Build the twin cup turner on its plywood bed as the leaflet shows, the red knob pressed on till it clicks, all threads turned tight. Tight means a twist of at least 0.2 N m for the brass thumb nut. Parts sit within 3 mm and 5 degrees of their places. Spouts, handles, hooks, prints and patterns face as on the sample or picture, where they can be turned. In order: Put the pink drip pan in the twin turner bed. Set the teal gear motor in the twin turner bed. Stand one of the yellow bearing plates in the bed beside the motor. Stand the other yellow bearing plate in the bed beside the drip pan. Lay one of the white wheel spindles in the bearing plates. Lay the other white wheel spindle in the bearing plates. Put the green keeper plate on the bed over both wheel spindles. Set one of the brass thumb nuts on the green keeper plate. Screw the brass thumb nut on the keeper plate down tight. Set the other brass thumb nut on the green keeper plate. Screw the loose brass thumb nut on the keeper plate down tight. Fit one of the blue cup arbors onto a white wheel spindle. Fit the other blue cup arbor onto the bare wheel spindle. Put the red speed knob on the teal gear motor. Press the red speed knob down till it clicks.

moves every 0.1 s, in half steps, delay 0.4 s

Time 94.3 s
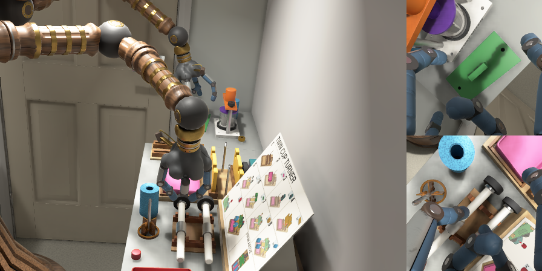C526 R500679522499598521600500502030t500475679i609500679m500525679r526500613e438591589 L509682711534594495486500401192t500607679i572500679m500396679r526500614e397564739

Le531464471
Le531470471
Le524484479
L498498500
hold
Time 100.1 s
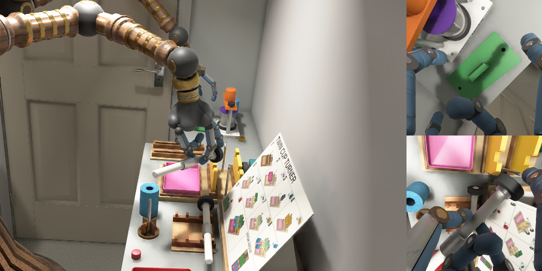C526 R509658542522597496574480436014t500483680i609500679m500516677r526500613e415582612 L509682711534594495486500401192t500607679i572500679m500396679r526500614e405548729

R527498573493532493500
R529498573493534491500e489528504
R528498575493534491500e498522500
R528500575495532491500
R529504573495532491500
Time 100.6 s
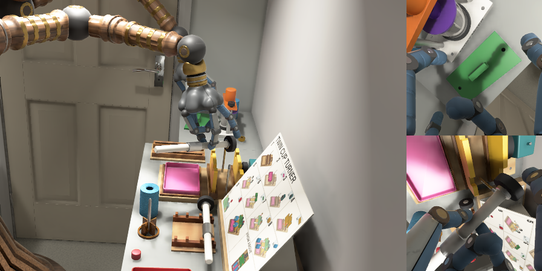C526 R516656561525595481548471417014t500483680i609500679m500516677r526500613e404588618 L509682712534594495486500401192t500607679i572500679m500396679r526500614e406548729

R529506573495534491500
R527514569493532493500e536522475
R518538550497522493500e536524477
R510558528499512496500e521530481
R502558511
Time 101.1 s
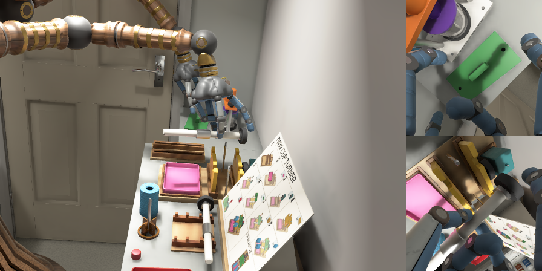C526 R525656582523591466517462409014t500483680i609500679m500516677r526500613e404596618 L509682712534594495486500401192t500607679i572500679m500396679r526500614e406548729

R498544502502500498500
R497524495
hold
hold
hold
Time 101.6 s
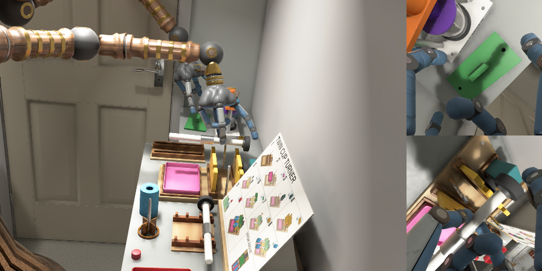C526 R529669592521589459502458409014t500483680i609500679m500516677r526500613e410603613 L509682711534594495486500401192t500607679i572500679m500396679r526500614e406548729

R498500498
R496504497
R496508497500500498500
R496510499
R496510499
R496508499
